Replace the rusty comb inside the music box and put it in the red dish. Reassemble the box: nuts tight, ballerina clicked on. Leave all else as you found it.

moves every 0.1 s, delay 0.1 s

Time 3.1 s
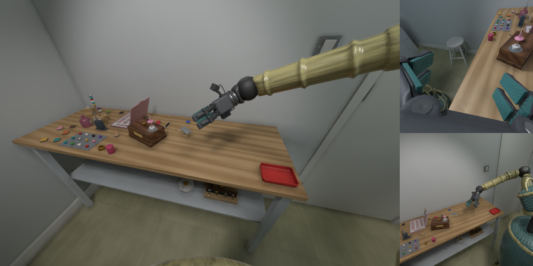C535 R491568359416547475496541591112e622493295 E498535

R502500499 B500500516
hold
R502499500
hold
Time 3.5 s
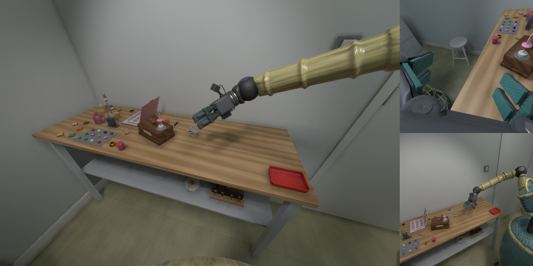C535 R492568359416547475496541591112e621493297 E498535

hold
hold
hold
R498499501
R495498504501502501500
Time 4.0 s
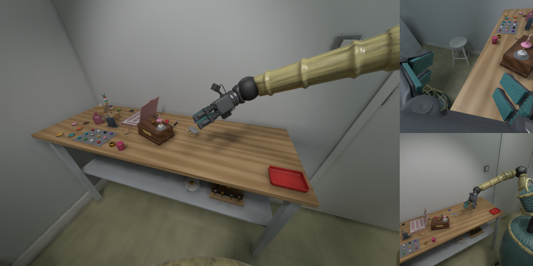C535 R492568360416547475496541591112e621493297 E498535

R490496508502503502500
R485493511503505503500e495499504
R481491515504507504500e492497504
R478490518505508504500e491498506
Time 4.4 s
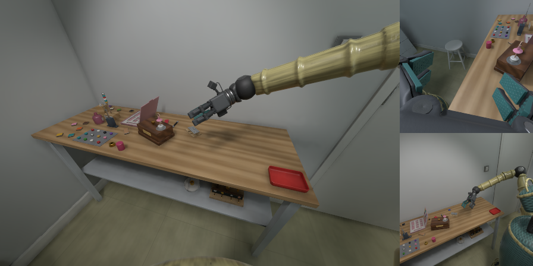C535 R487565363413545481500538592112e619493298 E498535

R475489522505510504500e491499508
R472488525505512505500e490499509
R471486527506513505500e488500510
R471486529506515504500e488500511
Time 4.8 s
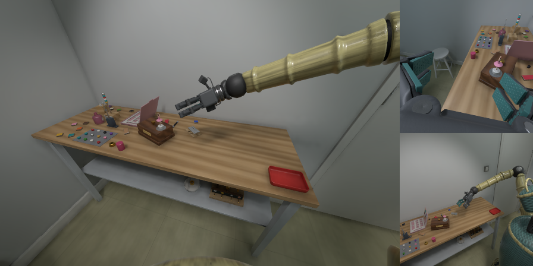C535 R475560373408540498512531594112e614492302 E498535

R472487531506516503500e486500512
R473489531505517502500e485501513
R474491530504518501500e485502513
R476493529503518500500e484503514
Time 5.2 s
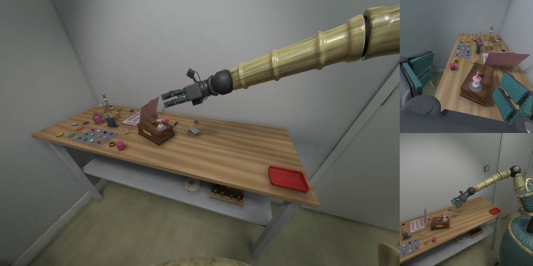C535 R463555386410536522532525591112e607491306 E498535

R479497526502518498500e484503515
R482501523501518496500
R485505518500517494500e484505516
R488509514498516492500e484506515
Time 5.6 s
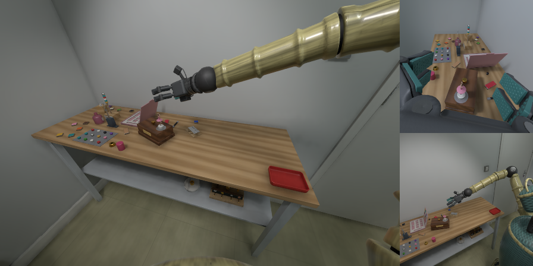C535 R454555397420539545556521580112e599491312 E498535

R489511509497515491500e483506515
R491514504495514490500e483506514
R493515499494512489500e483505513
R495517494493510488500e483503512
